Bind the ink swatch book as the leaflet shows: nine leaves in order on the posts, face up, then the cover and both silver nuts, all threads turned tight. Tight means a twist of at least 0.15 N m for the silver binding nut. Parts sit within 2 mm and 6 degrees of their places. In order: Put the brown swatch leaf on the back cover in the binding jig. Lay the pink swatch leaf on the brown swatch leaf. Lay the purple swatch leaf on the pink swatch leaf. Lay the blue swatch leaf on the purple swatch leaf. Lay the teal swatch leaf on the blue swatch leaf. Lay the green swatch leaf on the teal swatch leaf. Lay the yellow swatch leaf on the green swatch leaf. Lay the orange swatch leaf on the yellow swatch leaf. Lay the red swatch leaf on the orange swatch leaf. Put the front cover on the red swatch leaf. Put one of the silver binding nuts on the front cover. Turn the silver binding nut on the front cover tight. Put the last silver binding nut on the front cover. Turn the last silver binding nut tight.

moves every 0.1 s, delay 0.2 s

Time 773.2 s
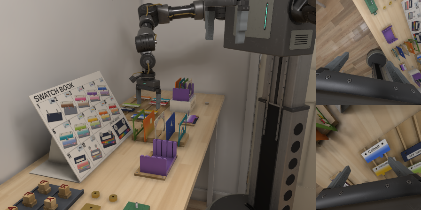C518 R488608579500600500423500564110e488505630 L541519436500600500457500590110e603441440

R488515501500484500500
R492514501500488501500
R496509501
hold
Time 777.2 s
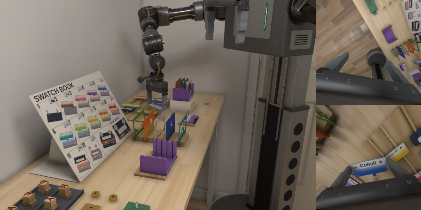C518 R500609579500600500439500579100e489508630 L541519436500600500457500590110e603441440

R526493499500520500500e500500492
R527494499500520499500e500499490
R527496499501521499500
R528498499501521500500
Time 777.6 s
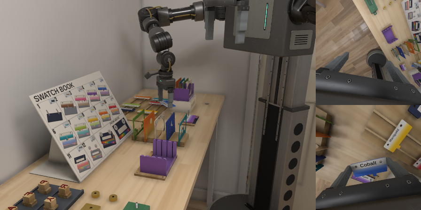C518 R510606578500600500464500593100e489509628 L541519436500600500457500590110e603441440

R528500499500521500500
R528502499500520500500
R529504498500520500500
R528508499500520500500e502505475
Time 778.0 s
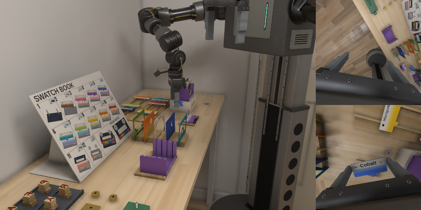C518 R521605578500600500493500600100e489510623 L541520436500600500457500590110e603441440

R526512499500520499500e503504475
R519514499500516500500
R513514500500510500500
R506510500500505500500
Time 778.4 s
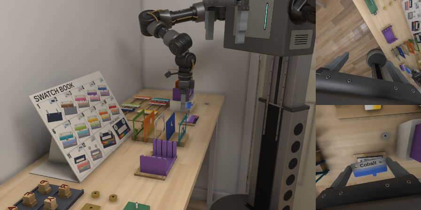C518 R532608578500600500521500598100e490513614 L541519436500600500457500590110e603441440

hold
hold
hold
hold
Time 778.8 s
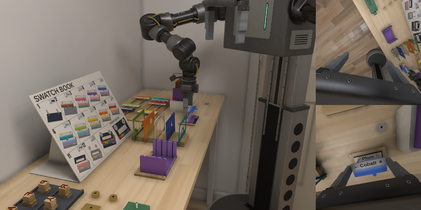C518 R536612578500600500531500595100e491518611 L541519436500600500456500590110e603441440

R500505500
R500511501
R500512501
R500509501
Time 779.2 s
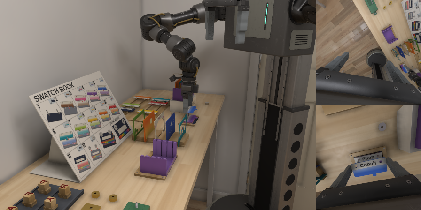C518 R536613578500600500530500595100e492518611 L541520436500600500457500590110e603441440

R500508500
R500509500
R500510500
R500510500
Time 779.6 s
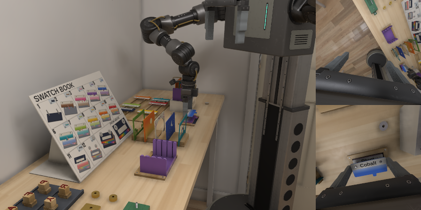C518 R536617578500600500530500595100e492522612 L541519436500600500457500590110e603441440

R500509500
R500509500
R500507500
R501504500500500500510
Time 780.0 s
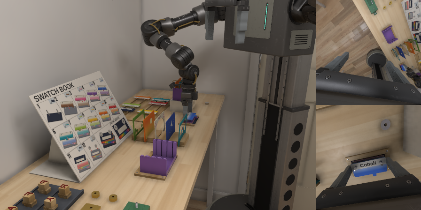C518 R536621578500600500530500595100e493525613 L541519436500600500457500590110e603441440

hold
hold
R500500500
hold
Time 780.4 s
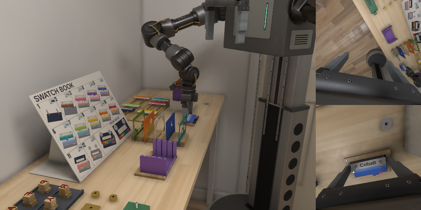C518 R536623578500600500530500595110e494526613 L541519436500600500457500590110e603441440

hold
R498488502500498500500
R496476503500495500500
R492469506500490500500
R489470509500485500500e492469509
R484473513500482500500
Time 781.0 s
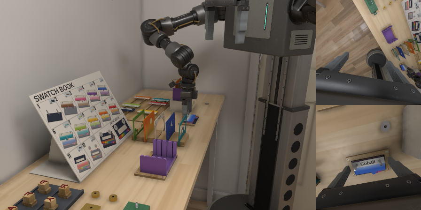C518 R535620578500600500529500596110e492523614 L541520436500600500457500590110e603441440

R480477517500481500500
R477483521500481499500
R474486523500480500500
R474491525500481500500
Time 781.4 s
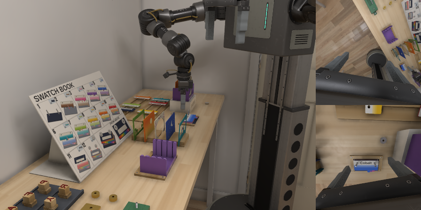C518 R530608582500600500508500600110e489511621 L541520436500600500457500590110e603441440

R474493526500481500500
R474496527500481500500
R473497529500480500500
R475499532500480500500
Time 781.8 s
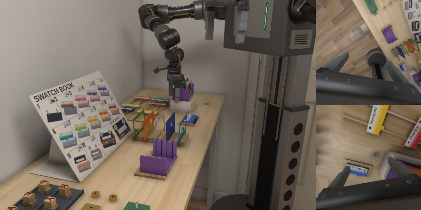C518 R518603593500600500477500597110e489505638 L541519436500600500457500590110e603441440

R476500534500481500500e512490539
R478501536500481500500e514492539
R480502538500481500500e517496539
R484504540500480501500e519497541
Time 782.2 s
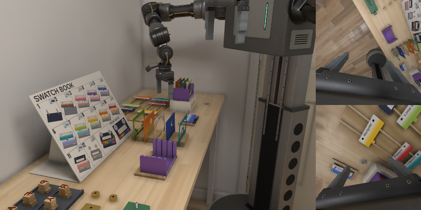C518 R507602605501600500452500587110e493502656 L541520436500600500457500590110e603441440

R488505542500480501500
R492508544500481500500
R497511546500481500500
R502513547500480500500e531509540
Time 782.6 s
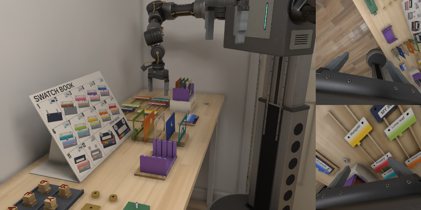C518 R500604621500600500429500571110e500500672 L541519436500600500457500590110e603441440

R507515547500480500500
R511517543500482500500
R513519537500484501500
R511518527500489501500
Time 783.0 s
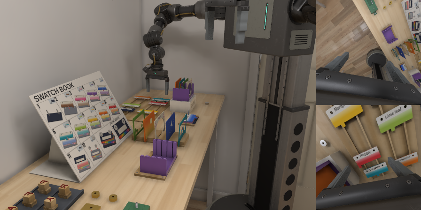C518 R499609640501600500413501549110e511503688 L541520436500600500457500590110e603441440

R508514516500493500500
R503508507e505504504
Re503504502
hold
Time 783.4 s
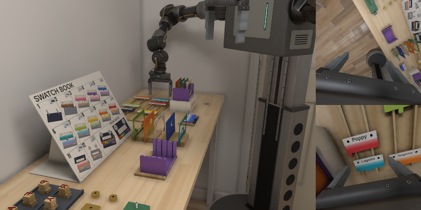C518 R503615651500600500406500535110e519505695 L541519436500600500457500590110e603441440

hold
hold
hold
R500507499
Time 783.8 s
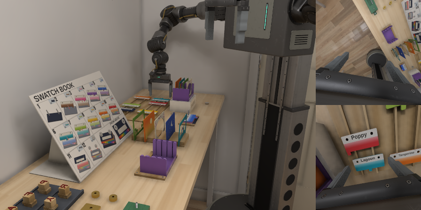C518 R504617653500600500406500533110e520506696 L541519436500600500456500590110e603441440

R500514498
R500516499
R500513499
R500508500
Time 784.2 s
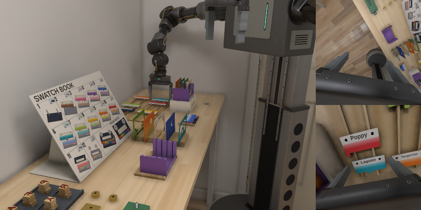C518 R504620652500600500406501533110e518507695 L541519436500600500457500590110e603441440

R500503500
hold
hold
R500500500500500500497
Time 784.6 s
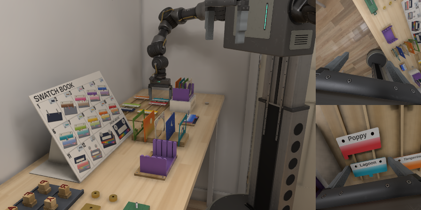C518 R504623652500600500406500533110e517509693 L541519436500600500457500590110e603441440

hold
hold
R500500500500500500497
R501500500500500500497
R501500500500500500497
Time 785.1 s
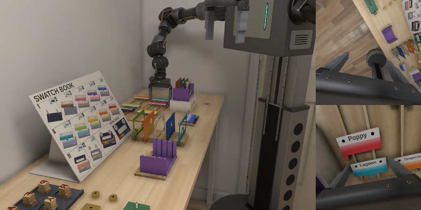C518 R504623652500600500406500533107e517509693 L541519436500600500457500590110e603441440

R500500500500500500497
R500499500500500500497
R500499500500500500497
hold
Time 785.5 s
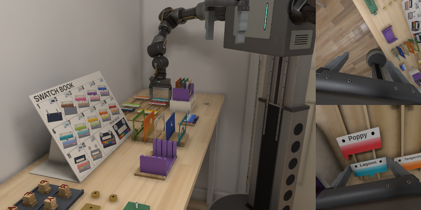C518 R504623652500600500406500533101e517509693 L541519436500600500457500590110e603441440

R500500500500500500497
hold
R500500500500500500497
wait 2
R496491493500501500497
R492482486500503500500
R488478478500509501500
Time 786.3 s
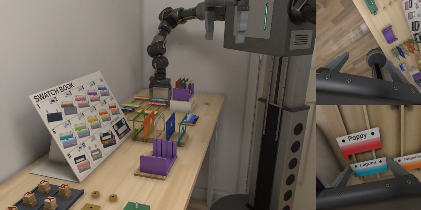C518 R504623652500600500406501533100e517509693 L541519436500600500457500590110e603441440

R488480474501515500500
R488482470501519500500
R489483468500520500500
R490483467500519500500
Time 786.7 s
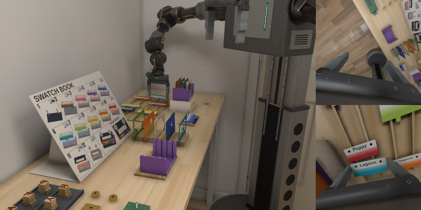C518 R500615644500600500410500544100e514507690 L541519436500600500457500590110e603441440

R492484466500519500500
R495485464500519500500e479495473
R498487463500519500500
R501488462500519500500
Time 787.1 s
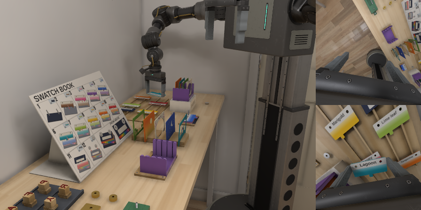C518 R496608631500600500426500567100e506506681 L541519436500600500457500590110e603441440

R505489462500519500500
R509491462500519500500
R513493462500519500500
R518495463500520500500
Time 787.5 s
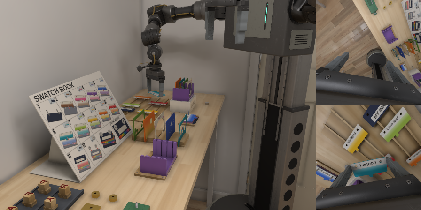C518 R497603615500600500446500584100e499505669 L541520436500600500457500590110e603441440

R522497463500520500500e485502460
R525500466500519499500
R528502468500519499500
R532505470500520500500e491508456
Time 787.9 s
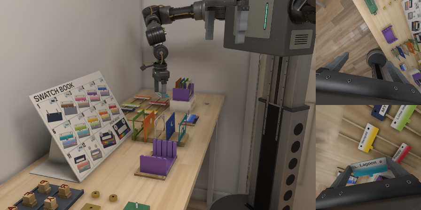C518 R504601600500600500471500596100e493506654 L541519436500600500457500590110e603441440

R534507471500520500500e492504450
R535509474500519500500e495507452
R537511476500519500500e499514453
R537514480500518500500
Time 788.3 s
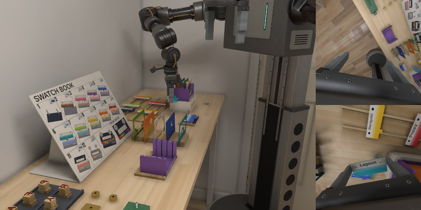C518 R517603588500600500498500600100e489509636 L541519436500600500456500590110e603442440

R533515483500517500500
R525514488500512500500
R517512493500508500500
R508507497
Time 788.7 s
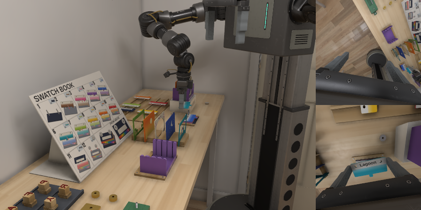C518 R530608580500600500521500598100e490516618 L541520436500600500457500590110e603441440

hold
hold
hold
R500506500
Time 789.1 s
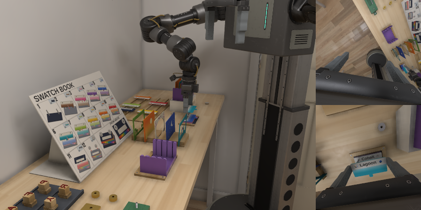C518 R536612578500600500530500595100e492520613 L541519436500600500457500590110e603441440

R500511500
R500512501
R500509501
R500508500
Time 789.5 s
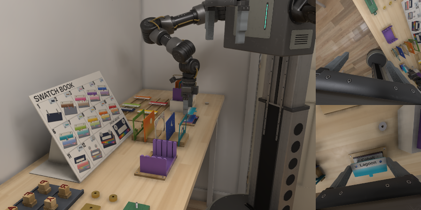C518 R536615578500600500530500595100e492522613 L541520436500600500457500590110e603441440

R500509500
R500512500
R500514500
R500511501
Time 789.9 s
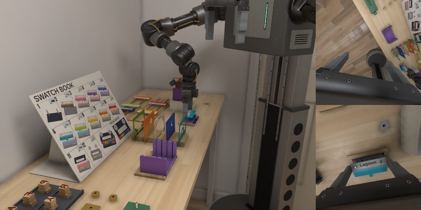C518 R536618578500600500530500595100e493525614 L541519436500600500457500590110e603441440

R500505501500500500510
R500501500
hold
hold
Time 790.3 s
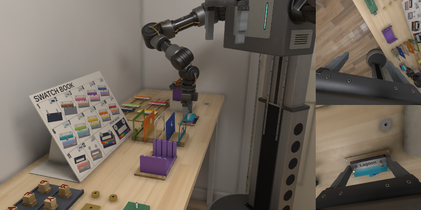C518 R536622578500600500530500595106e494528615 L541519436500600500457500590110e603441440

hold
hold
R497489502500499500500
R493478505500496500500
R486474508500490500500
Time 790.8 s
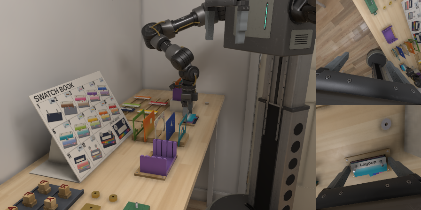C518 R536622578500600500530500595110e494528615 L541520436500600500457500590110e603441440

R482479512500484500500e492475518
R478483514500481500500
R476486516500481500500
R475489517500481500500
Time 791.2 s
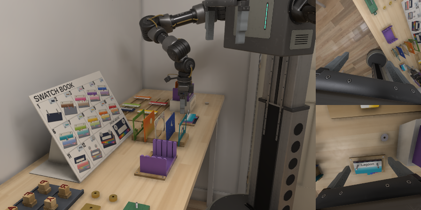C518 R530612581500600500514500599110e491520620 L541520436500600500457500590110e603441440

R474491517500481500500
R473493518500481499500
R472494519500481500500
R471495520500481500500
